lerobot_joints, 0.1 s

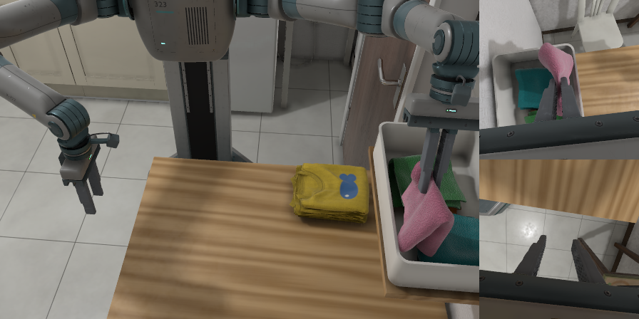R joints 106 35 -111 99 97 -75 -25, 642 -190 217, 7 0 -100, 100 -7 7, 51. L joints 114 40 -93 37 95 -88 -6, 811 526 490, 40 -5 -91, -7 -100 2, 9. Torso joints 725. Base. Camera 1388 198 1184, -68 -2 -74, -2 100 -1
{"right_j1.pos": 105.5, "right_j2.pos": 35.1, "right_j3.pos": -110.5, "right_j4.pos": 98.9, "right_j5.pos": 97.4, "right_j6.pos": -75.0, "right_j7.pos": -25.0, "right_grip.pos": 40, "left_j1.pos": 113.9, "left_j2.pos": 39.6, "left_j3.pos": -92.6, "left_j4.pos": 36.7, "left_j5.pos": 94.7, "left_j6.pos": -88.4, "left_j7.pos": -6.5, "left_grip.pos": 7, "t1.pos": 725.1, "forward.pos": 0.0, "left.pos": 0.0, "turn_left.pos": 0.0}

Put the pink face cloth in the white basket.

{"right_j1.pos": 105.5, "right_j2.pos": 35.1, "right_j3.pos": -110.5, "right_j4.pos": 98.9, "right_j5.pos": 97.4, "right_j6.pos": -75.0, "right_j7.pos": -25.0, "right_grip.pos": 40, "left_j1.pos": 113.0, "left_j2.pos": 40.6, "left_j3.pos": -91.5, "left_j4.pos": 38.2, "left_j5.pos": 95.7, "left_j6.pos": -88.1, "left_j7.pos": -5.2, "left_grip.pos": 3, "t1.pos": 725.1, "forward.pos": 0.0, "left.pos": 0.0, "turn_left.pos": 0.0}
